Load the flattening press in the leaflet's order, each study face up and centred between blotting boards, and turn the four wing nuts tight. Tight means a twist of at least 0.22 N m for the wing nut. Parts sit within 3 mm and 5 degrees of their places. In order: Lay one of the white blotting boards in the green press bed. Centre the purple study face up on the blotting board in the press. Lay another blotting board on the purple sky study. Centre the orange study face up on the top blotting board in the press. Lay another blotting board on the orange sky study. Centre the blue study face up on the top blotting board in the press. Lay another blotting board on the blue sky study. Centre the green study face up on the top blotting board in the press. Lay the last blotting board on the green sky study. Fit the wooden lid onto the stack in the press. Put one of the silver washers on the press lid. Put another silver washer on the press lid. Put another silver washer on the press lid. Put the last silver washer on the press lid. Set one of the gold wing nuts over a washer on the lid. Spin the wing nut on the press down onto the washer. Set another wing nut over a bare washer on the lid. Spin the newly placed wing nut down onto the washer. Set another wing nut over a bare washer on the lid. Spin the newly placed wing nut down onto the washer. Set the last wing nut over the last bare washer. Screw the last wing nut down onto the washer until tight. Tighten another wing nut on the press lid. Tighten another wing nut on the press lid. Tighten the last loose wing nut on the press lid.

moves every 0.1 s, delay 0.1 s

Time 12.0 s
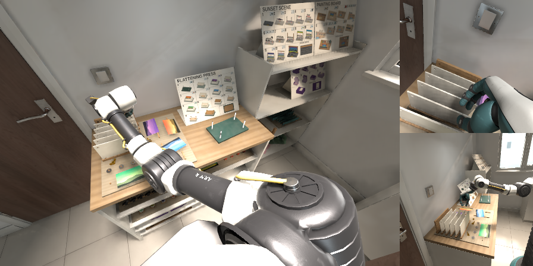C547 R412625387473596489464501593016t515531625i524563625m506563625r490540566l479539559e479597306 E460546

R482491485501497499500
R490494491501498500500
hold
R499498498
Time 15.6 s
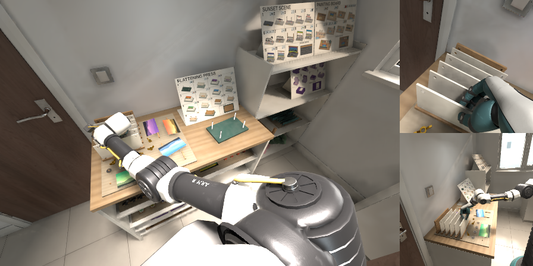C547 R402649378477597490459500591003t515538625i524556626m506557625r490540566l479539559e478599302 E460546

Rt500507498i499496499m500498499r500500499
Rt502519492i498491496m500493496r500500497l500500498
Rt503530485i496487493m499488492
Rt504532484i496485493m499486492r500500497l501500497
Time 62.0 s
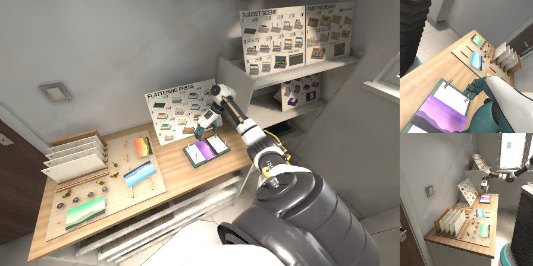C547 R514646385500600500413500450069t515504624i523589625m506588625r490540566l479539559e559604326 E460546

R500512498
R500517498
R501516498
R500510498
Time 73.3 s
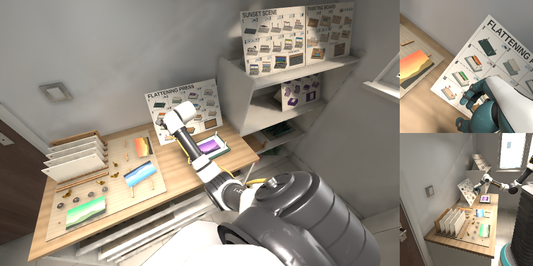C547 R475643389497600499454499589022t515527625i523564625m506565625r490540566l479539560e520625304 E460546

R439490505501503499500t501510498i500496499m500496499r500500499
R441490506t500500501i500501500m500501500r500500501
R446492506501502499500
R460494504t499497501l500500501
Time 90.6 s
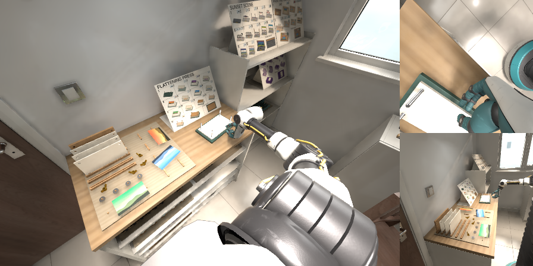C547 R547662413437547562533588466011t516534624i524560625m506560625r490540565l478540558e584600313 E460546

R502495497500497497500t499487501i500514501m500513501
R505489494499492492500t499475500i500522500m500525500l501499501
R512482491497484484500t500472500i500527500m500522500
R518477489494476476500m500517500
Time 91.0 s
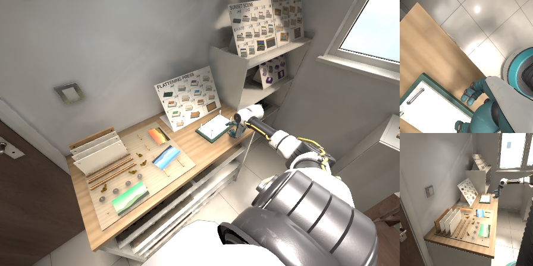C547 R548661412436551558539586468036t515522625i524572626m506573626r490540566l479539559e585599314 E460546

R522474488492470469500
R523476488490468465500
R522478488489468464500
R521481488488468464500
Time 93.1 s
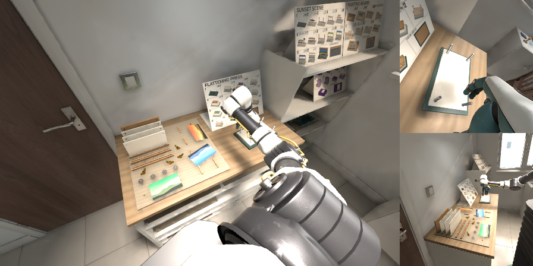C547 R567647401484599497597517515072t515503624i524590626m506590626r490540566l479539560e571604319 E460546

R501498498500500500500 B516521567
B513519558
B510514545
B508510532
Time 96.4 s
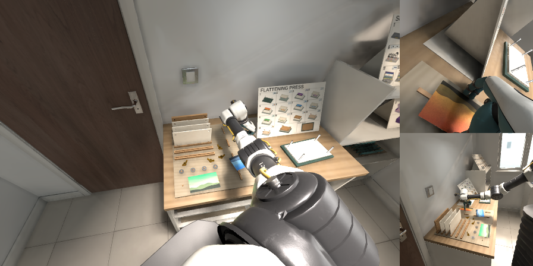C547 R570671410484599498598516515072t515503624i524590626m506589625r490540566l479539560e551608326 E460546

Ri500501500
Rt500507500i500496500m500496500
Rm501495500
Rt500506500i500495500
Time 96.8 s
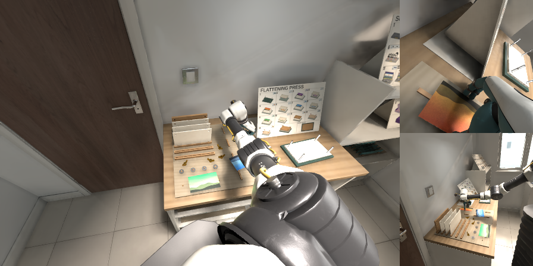C547 R570671410485599498598515515068t515506624i523589625m506588625r490540566l479539560e551608326 E460546

Rt500501500i500499500m501500500
Rt500506500i500498500m500498500l500500499
Rt500509500i500497500m500497500r500500497l500500497
hold
Rr500500497l501500497
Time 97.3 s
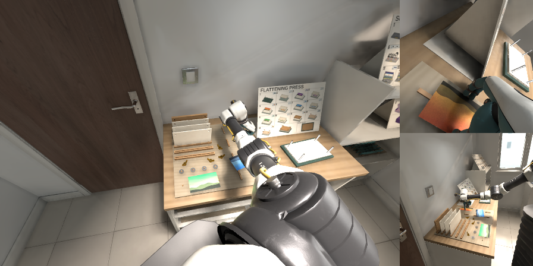C547 R570671410484599498598516515064t515508624i524587625m507587625r490540564l479539558e551608326 E460546

R500500497r500500497l501501497
Rr500500497
R500499497
R500498498r500501498l500501498
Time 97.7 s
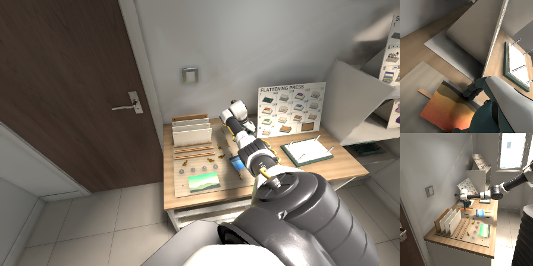C547 R570671410484599498597516515062t515509624i524586625m507587625r490540560l479540555e552608325 E460546

R500498498
R500497498
R500496497r499501498l500501499
R500493498
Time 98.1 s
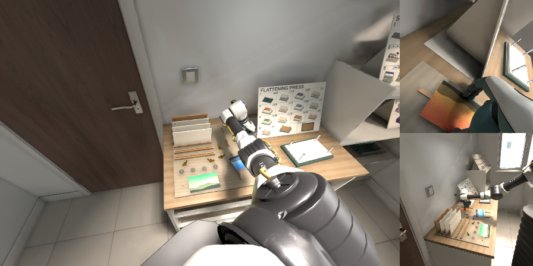C547 R570671410484599498597516515061t515510624i524585625m507587626r490541559l479541553e552608325 E460546

R500491498
R499489498
R499489498
hold
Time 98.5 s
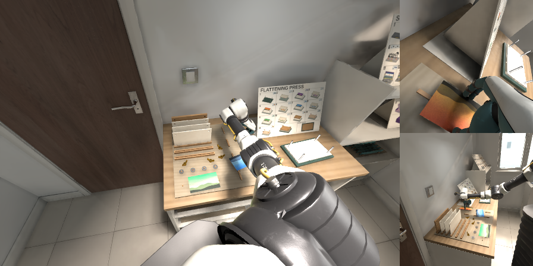C547 R570668409484599498597516515061t515510624i524585625m507588626r490542557l478542552e553608325 E460546

hold
R500498498
hold
R500497498
R500494498
R498489498500499500500
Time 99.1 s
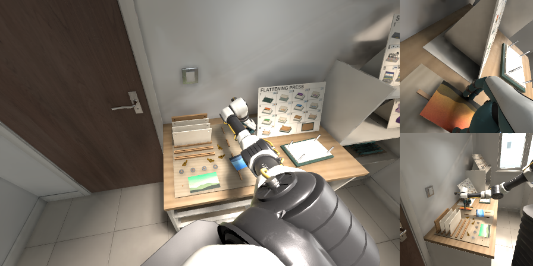C547 R570667409484599498597516515061t515510624i524585625m507588626r490542557l478542552e554608324 E460546

R492481497500497499500
R483474495501495498500
R472467492502492497500
R462462489503489497500
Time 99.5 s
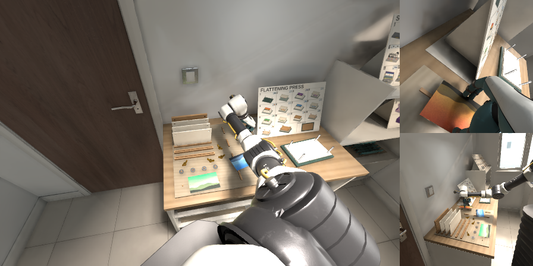C547 R567661409485599497597515519061t515510624i524585625m507588626r490542557l478542552e556608323 E460546

R456460487504487497500
R453461485505486498500
R451464484506485498500
R450468482506484497500
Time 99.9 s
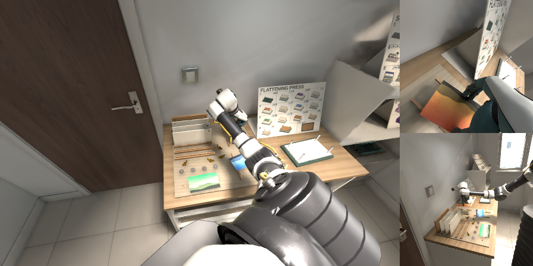C547 R550646404490599502593509536061t515510624i524585625m507588626r490542557l478542552e557612319 E460546

R450474481504485496500
R453482481502488496500
R463490485500492496500
R474495489499495497500
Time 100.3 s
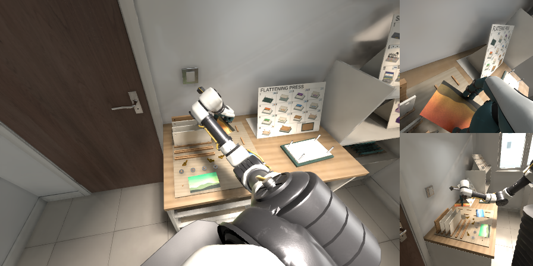C547 R531635398494600506584502554061t515510624i524585625m507588626r490542557l478542552e546619315 E460546

R488498494499497498500
hold
hold
hold
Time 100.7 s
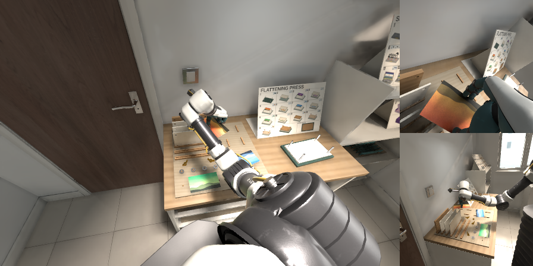C547 R525635395497600505581499558061t515510624i524585625m507588626r490542557l478542552e539621313 E460546

hold
B499499500
B498496498
B495492496
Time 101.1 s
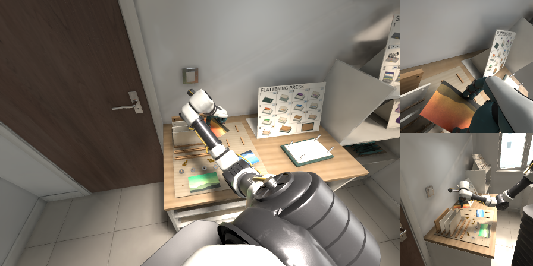C547 R525635395497600505581499558061t515510624i524585625m507588626r490542557l478542552e539621313 E460546

B493488493
B490483491
B487479489
B485476488
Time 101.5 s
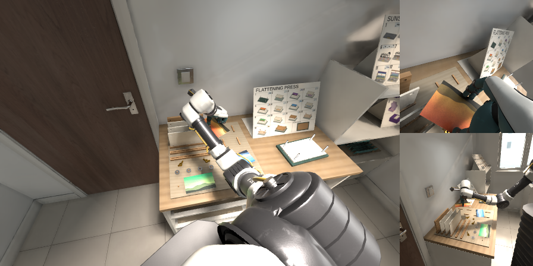C547 R525635395497600505581499558061t515510624i524585625m507588626r490542557l478542552e541621313 E460546

B483472485
B481469483
B479466482
B477464481
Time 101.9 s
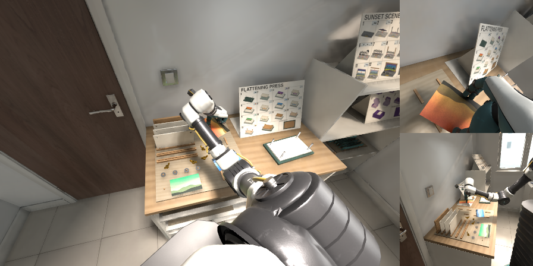C547 R525635395497600505581499558061t515510624i524585625m507588626r490542557l478542552e540621313 E460546

B476462480
B476462480
B475460479
B475460479
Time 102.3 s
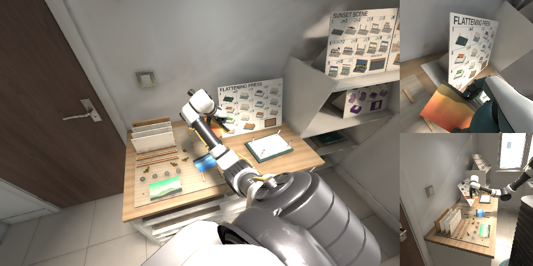C547 R525635395497600505581500558061t515510624i524585625m507588626r490542557l478542552e543621313 E460546

B475460479
B475461479
B476461479
B477463480
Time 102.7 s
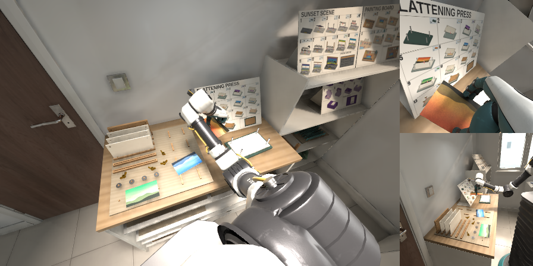C547 R524635395497600505581500558061t515510624i524585625m507588626r490542557l478542552e539621313 E460546

B478464481
B479468483
B481470484
B483473486
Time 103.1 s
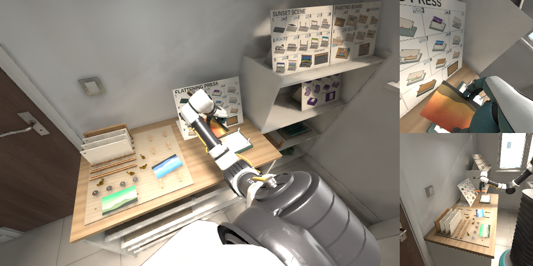C547 R524635395497600505581500558061t515510624i524585625m507588626r490542557l478542552e538621313 E460546

B486476488
B488481490
B491485491
B493489494
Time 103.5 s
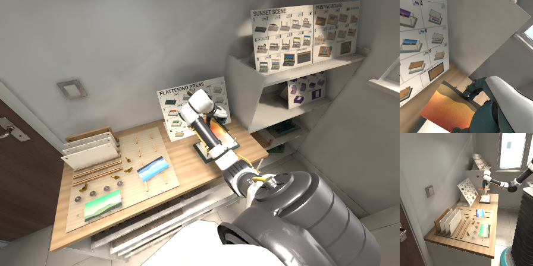C547 R524635395497600505581500558061t515510624i524585625m507588626r490542557l478542552e538621313 E460546

B496492496
hold
hold
hold
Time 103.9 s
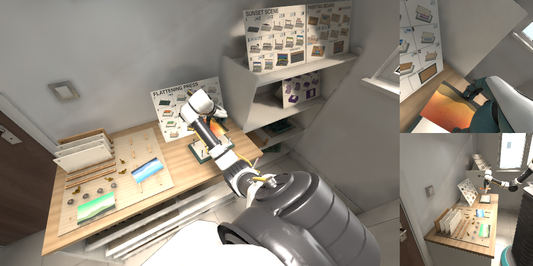C547 R524635395497600505581500558061t515510624i524585625m507588626r490542557l478542552e538621313 E460546

R499498499
hold
hold
R500505496500501499500
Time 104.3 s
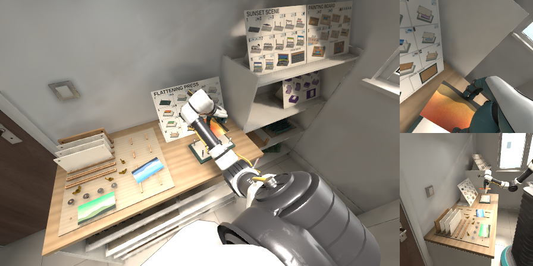C547 R525635395497600505581500558061t515510624i524585625m507588626r490542557l478542552e539621313 E460546

R499514493499502498500
R498526490498504498500
R499533489497505499500
R500531491497505499500
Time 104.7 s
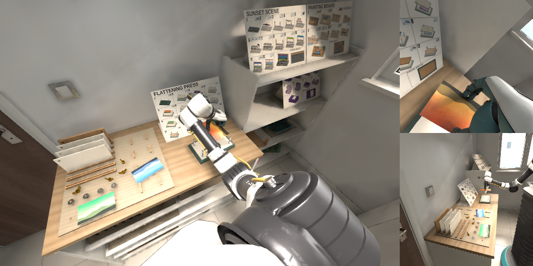C547 R524640393499600504583499556061t515510624i524585625m507588626r490542557l478542552e538623311 E460546

R500522494498504500500
R500511496499503500500
hold
hold
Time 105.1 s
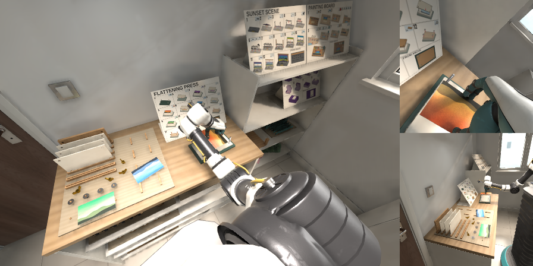C547 R524651390500600500586500551061t515510624i524585625m507588626r490542557l478542552e537625307 E460546

R500498499
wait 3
R501499499
hold
hold
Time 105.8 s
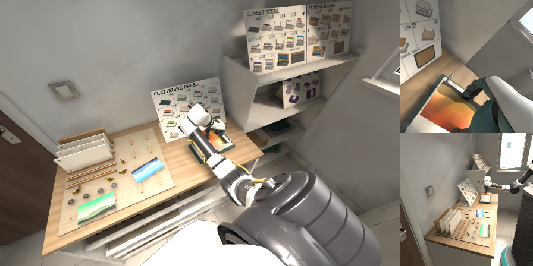C547 R525651390500600500586500551061t515510624i524585625m507588626r490542557l478542552e537625307 E460546

hold
R498503500
R496510502
R495519503500499500500
R496525502
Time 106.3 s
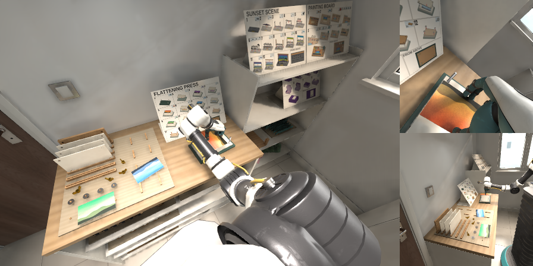C547 R524654391500600500586500551061t515510624i524585625m507588626r490542557l478542552e536625307 E460546

R497527500
R499524499
R500519499
R500513499
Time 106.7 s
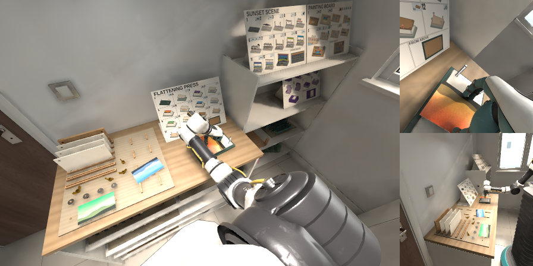C547 R523664392500600500586500551061t515510624i524585625m507588626r490542557l478542552e534626305 E460546

R499506499
R500503498
R500500499
hold
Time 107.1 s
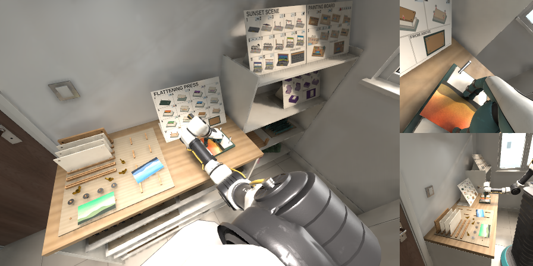C547 R523669392500600500586500551061t515510624i524585625m507588625r490542557l478542552e534627305 E460546

hold
Rt500504500r500501500
Rt500499500i500503500m500500499r500500503l500500501
Rt500493500i500506500m500503500r500499504l501498505
Rt500492500i500506500m500505500r500498507l501498507
Rt500493500i500505500
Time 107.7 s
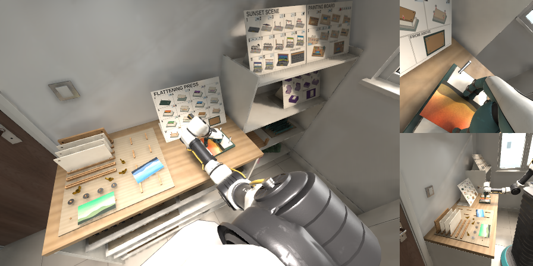C547 R523669392500600500586500551062t515510624i523586625m507588625r490542559l478541553e534627305 E460546

Rm500504500r500500504l500499502
Rm499503500l500500501
Rr500500501
R500496499
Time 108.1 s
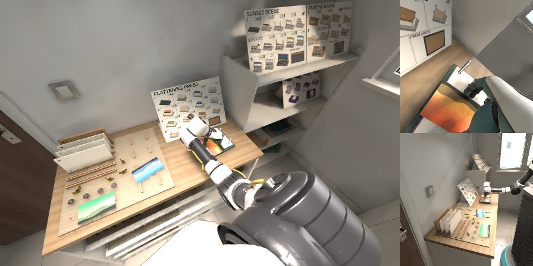C547 R523669392500600500586500551076t515502624i524592625m506592625r490540566l479539559e534627305 E460546

R500492499
R499481499m501500500
R499467499m501499500
R499461499
